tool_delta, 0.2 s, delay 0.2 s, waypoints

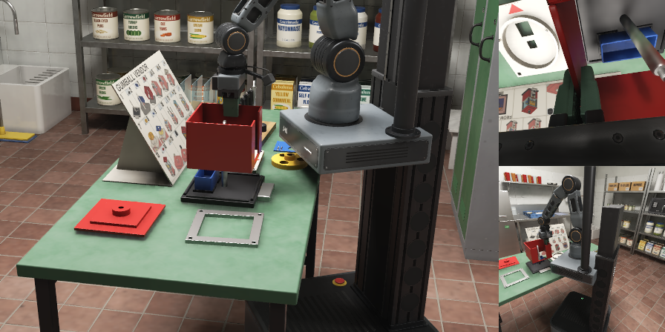R -37 525 1713, 0 100 1, -17 1 -99, 4. Base. Camera 718, 1 37 93, 100 -2 0

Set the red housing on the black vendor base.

R500501558499500500496 B500500500
